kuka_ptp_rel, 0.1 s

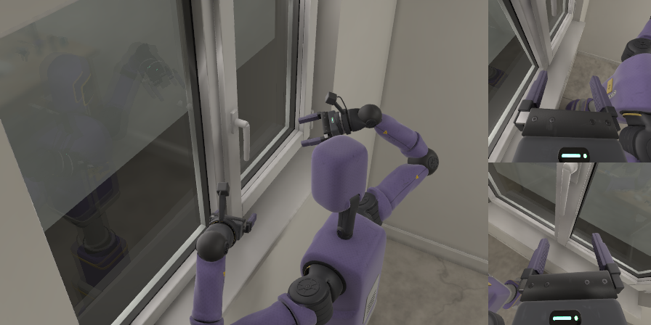R joints 72 117 -15 125 -47 55 -13, 239 -232 1486, 85 42 -30, 51 -81 30, 68. L joints 79 62 -19 118 -50 76 -5, 251 106 1453, 22 -90 -38, -97 -23 -2, 68. Torso joints 552. Camera -240 854 2336, 41 -66 -63, -86 -51 -3

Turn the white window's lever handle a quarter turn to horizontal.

R: PTP_REL {A1 -7.62, A2 4.42, A3 5.23, A4 1.08, A5 -2.42, A6 -5.62, A7 7.53}
L: PTP_REL {A1 0.01, A2 0.04, A3 0.05, A4 0.06, A5 0.04, A6 -0.02, A7 0.05}
